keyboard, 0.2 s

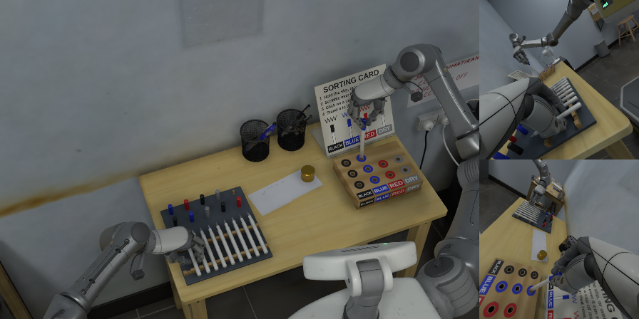R 294 1411 1280, 0 100 0, -100 0 -1, 1, tips 17 41 134, 26 59 135, 7 59 136, -11 47 60. L -175 1574 956, 29 95 11, -89 31 -34, 11, tips 17 -38 133, 25 -66 136, 7 -65 135, -11 -43 71. Base. Camera 1602, -3 77 63, 100 3 0

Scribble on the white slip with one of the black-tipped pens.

R> r1 x1 thumb 0 1 -1 L> z10 thumb 0 2 0
